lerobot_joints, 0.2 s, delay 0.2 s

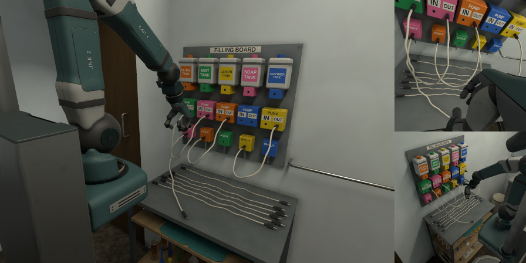R joints 2 -11 140 30 36, 401 18 349, -14 36 -92, 80 -51 -32, 12, tips 17 28 106, 17 66 108, 6 43 74. Torso joints 803. Base. Camera -251 -489 591, 82 50 -28, 53 -85 3
{"j1.pos": 2.4, "j2.pos": -11.3, "j3.pos": 139.9, "j4.pos": 29.7, "j5.pos": 36.5, "grip.pos": 13, "thumb_x.pos": 17.5, "thumb_y.pos": 27.7, "thumb_z.pos": 106.2, "index_x.pos": 17.3, "index_y.pos": 66.1, "index_z.pos": 107.7, "middle_x.pos": 6.5, "middle_y.pos": 43.5, "middle_z.pos": 74.1, "t1.pos": 802.6, "forward.pos": 0.0, "left.pos": 0.0, "turn_left.pos": 0.0}

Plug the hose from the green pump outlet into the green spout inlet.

{"j1.pos": 9.5, "j2.pos": 3.5, "j3.pos": 143.2, "j4.pos": 13.5, "j5.pos": 14.6, "grip.pos": 13, "thumb_x.pos": 17.5, "thumb_y.pos": 27.8, "thumb_z.pos": 106.2, "index_x.pos": 17.3, "index_y.pos": 65.8, "index_z.pos": 107.6, "middle_x.pos": 6.5, "middle_y.pos": 43.5, "middle_z.pos": 73.9, "t1.pos": 802.6, "forward.pos": 0.2, "left.pos": 0.0, "turn_left.pos": 0.0}
